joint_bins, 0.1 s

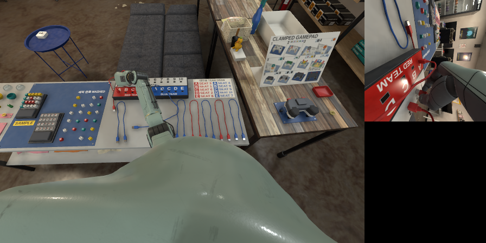R joints -35 34 64 34 -49 -102, 680 517 67, 71 25 -66, -33 94 0, 0, tips 20 43 148, 21 71 150, 8 54 76, -13 51 68. Torso joints 555. Base. Camera 92 14 786, 46 11 -88, 23 -97 0

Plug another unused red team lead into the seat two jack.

124 128 129 112 131 150 0 128 128 128 128 128 128 128 128 128 128 128 128 128 128 128 128
